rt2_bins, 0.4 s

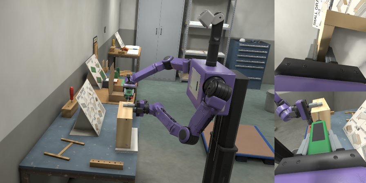R 506 -323 207, 6 97 -24, 100 -5 2, 46. L 533 -88 210, 100 -4 0, 0 0 -100, 19. Base. Camera 564 1488 878, -6 -94 -33, -100 4 7

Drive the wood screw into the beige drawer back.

0 126 103 129 128 128 128 157 128 128 128 128 127 128 133 128 128 128
